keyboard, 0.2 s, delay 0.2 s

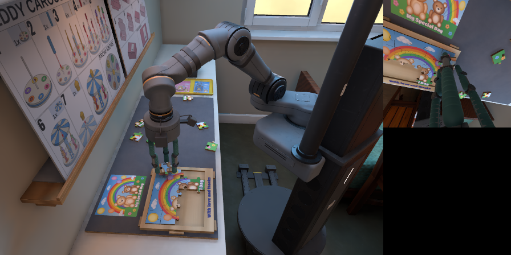R -80 581 545, 0 100 1, -88 0 47, 46. Base. Camera 633, 0 61 79, 100 -1 0

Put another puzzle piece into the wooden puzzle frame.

> d18 s25 q21 x10
